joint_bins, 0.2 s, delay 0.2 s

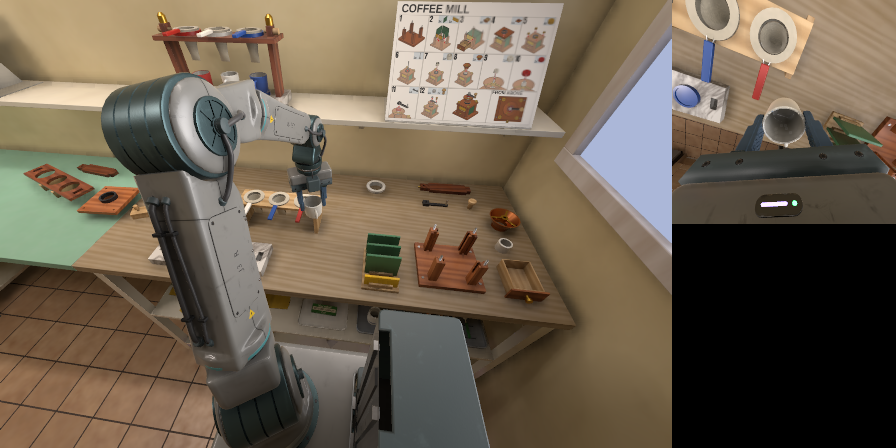R joints 60 22 -36 103 14 60 -37, 69 -477 1044, -1 0 -100, -90 -43 1, 53. Torso joints 521. Base. Head -83 46. Camera -66 70 1533, 8 -69 -72, -99 -12 0

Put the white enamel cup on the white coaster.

107 126 129 132 126 125 163 101 128 128 128 128 128 128
